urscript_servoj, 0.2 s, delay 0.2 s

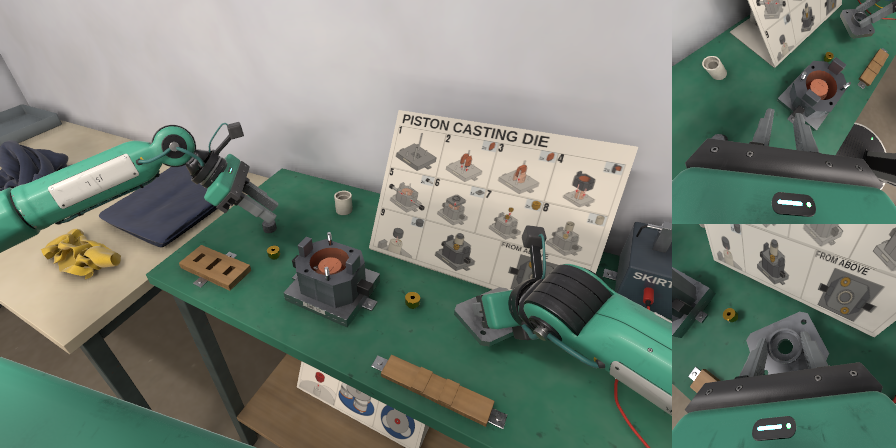R joints 58 64 -71 120 -129 53 35, 594 -250 75, 58 30 -76, 46 -89 1, 49. L joints 68 51 -66 97 -81 61 -33, 659 184 151, 23 -64 -73, -94 -34 0, 30. Torso joints 640. Base. Camera 89 -202 622, 73 32 -61, 34 -94 -9
servoj([1.0165, 1.1132, -1.2453, 2.0991, -2.2592, 0.9184, 0.6104]) # right
rq_move(141) # right
servoj([1.1838, 0.8858, -1.1435, 1.6860, -1.4223, 1.0593, -0.5688]) # left
rq_move(186) # left
set_torso([0.640])
set_base([0.000, 0.000, 0.0000])

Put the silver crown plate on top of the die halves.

servoj([1.1754, 0.9454, -1.2480, 2.0948, -2.0620, 1.0350, 0.4525]) # right
rq_move(164) # right
servoj([1.1825, 0.8867, -1.1437, 1.6871, -1.4227, 1.0579, -0.5691]) # left
set_base([0.000, 0.000, -0.0001])
